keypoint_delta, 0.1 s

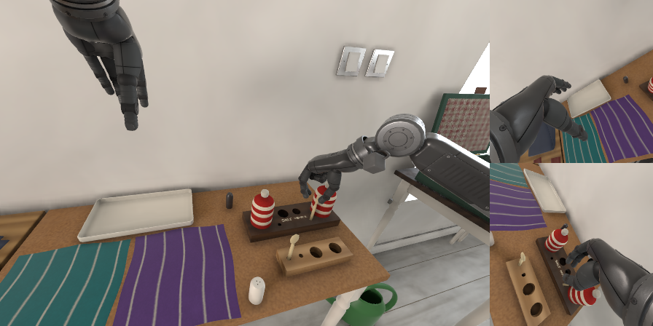R 199 312 386, -1 100 0, -79 -1 62, 21, tips 15 29 125, 23 65 125, 6 65 126, -10 40 66, -21 39 59. L -167 96 311, 0 100 0, 32 0 -95, 96, tips 15 12 123, 21 -106 124, 4 -106 125, -13 -107 122, -28 -104 102. Base. Head -19 19. Camera 480, 3 51 86, 100 -7 0

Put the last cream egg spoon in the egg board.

R491500485499501494499501507t500500500i500500500m500500500r500500499l500500500 L500500500 B500500500
